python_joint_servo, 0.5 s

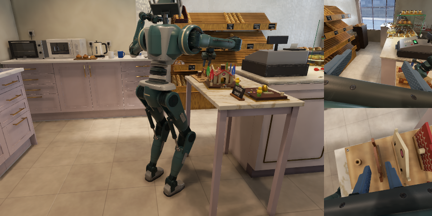R joints 83 28 -89 96 -105 61 18, 522 -1 970, 30 39 -87, 80 -60 0, 32. L joints 31 64 41 128 -89 83 1, 363 352 1353, 91 -39 -12, -41 -88 -24, 110. Torso joints 416. Base. Camera -1009 -1085 1226, 64 69 -34, 73 -68 -1
right.servo_j([1.453, 0.483, -1.547, 1.681, -1.835, 1.057, 0.318])
right.gripper.move(0.032)
left.servo_j([0.541, 1.112, 0.720, 2.238, -1.552, 1.441, 0.010])
left.gripper.move(0.110)
torso.move(0.416)
base.move(0.000, 0.000, 0.000)

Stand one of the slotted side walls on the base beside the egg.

right.servo_j([1.445, 0.444, -1.552, 1.631, -1.835, 1.036, 0.299])
left.servo_j([0.541, 1.112, 0.719, 2.237, -1.551, 1.441, 0.009])
